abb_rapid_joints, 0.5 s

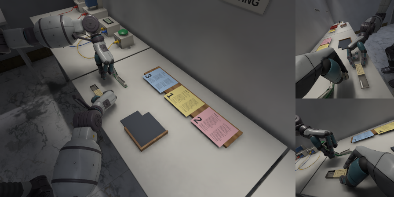R joints 26 17 -49 108 6 -36 82, 542 200 799, 6 84 -55, 100 -7 -1, 15, tips 22 34 153, 23 83 155, 9 54 85. L joints 49 48 -35 91 94 -81 -51, 609 267 851, -24 -9 -97, -21 98 -4, 0, tips 21 -47 154, 25 -64 155, 9 -54 86. Torso joints 512. Base. Camera 366 -424 1453, 41 53 -75, 79 -61 0
T_ROB_R: MoveAbsJ [26.2,17.4,-48.9,107.9,5.6,-36.4,82.2], vmax, fine, tool0;
T_ROB_R: g_MoveTo 14.5;
T_ROB_R: Set_thumb [21.8,33.6,152.8];
T_ROB_R: Set_index [22.7,82.9,154.9];
T_ROB_R: Set_middle [9.0,54.1,84.9];
T_ROB_L: MoveAbsJ [48.9,48.0,-34.8,91.3,94.4,-81.1,-51.2], vmax, fine, tool0;
T_ROB_L: g_MoveTo 0.0;
T_ROB_L: Set_thumb [21.2,-47.3,153.6];
T_ROB_L: Set_index [25.2,-64.3,155.1];
T_ROB_L: Set_middle [8.7,-54.4,85.5];
Set_torso [512.5];
Set_base [0.0,0.0,0.0];

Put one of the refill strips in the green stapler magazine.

T_ROB_R: MoveAbsJ [26.3,17.5,-49.0,107.9,5.6,-36.4,82.2], vmax, fine, tool0;
T_ROB_R: g_MoveTo 0.0;
T_ROB_R: Set_thumb [22.2,36.7,152.2];
T_ROB_R: Set_index [23.1,79.2,153.6];
T_ROB_R: Set_middle [8.9,54.6,84.6];
T_ROB_L: MoveAbsJ [53.1,42.2,-34.8,84.1,93.7,-80.7,-58.1], vmax, fine, tool0;
T_ROB_L: g_MoveTo 0.2;
T_ROB_L: Set_thumb [21.4,-51.4,152.4];
T_ROB_L: Set_index [25.9,-59.4,153.6];
T_ROB_L: Set_middle [8.7,-54.4,85.4];
Set_base [0.1,0.0,0.0];
